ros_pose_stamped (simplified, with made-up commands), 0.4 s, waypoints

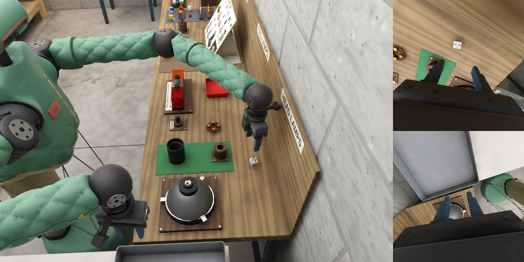R 463 -604 1072, 0 0 -100, -98 21 0, 38. L 881 -257 959, -1 0 -100, 11 -99 0, 64. Base. Camera 611 -969 1782, 6 70 -72, 99 -14 -4
right_pose: {position: {x: 0.4629, y: -0.6041, z: 1.0720}, orientation: {x: -0.627, y: 0.779, z: -0.002, w: 0.000}}
right_gripper: {position: 0.0383}
left_pose: {position: {x: 0.8810, y: -0.2570, z: 0.9586}, orientation: {x: -0.998, y: -0.056, z: 0.003, w: 0.001}}
left_gripper: {position: 0.0644}
base: {forward: 0.0000, left: 0.0000, turn_left: 0.000}

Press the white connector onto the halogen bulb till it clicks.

right_pose: {position: {x: 0.4626, y: -0.6041, z: 1.0721}, orientation: {x: -0.627, y: 0.779, z: -0.001, w: 0.000}}
left_pose: {position: {x: 0.9027, y: -0.2460, z: 0.8680}, orientation: {x: -0.997, y: -0.075, z: 0.000, w: 0.000}}
